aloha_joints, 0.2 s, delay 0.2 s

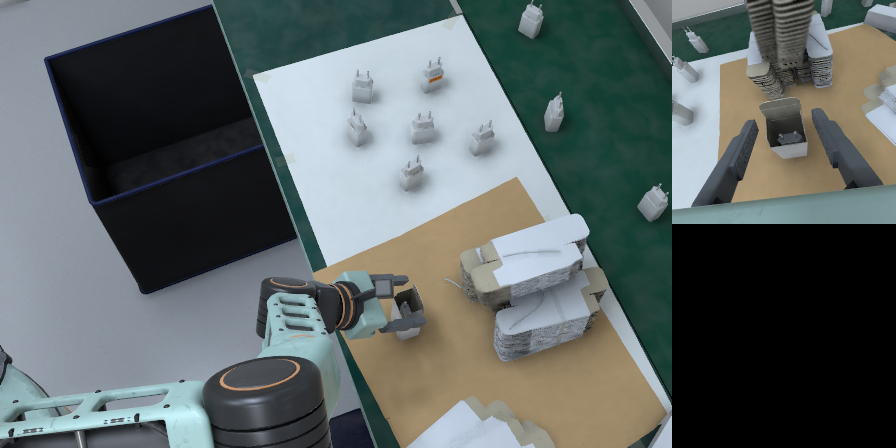R joints -26 77 38 108 16 -59 136, 408 530 109, 58 58 -57, 71 -71 0, 60. Torso joints 266. Camera 517 74 1280, -20 40 -89, 90 43 -1
[-0.451, 1.345, 0.658, 1.884, 0.272, -1.031, 2.381, 0.75, 0.266]

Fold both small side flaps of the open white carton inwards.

[-0.450, 1.351, 0.656, 1.873, 0.268, -1.024, 2.380, 0.31, 0.266]
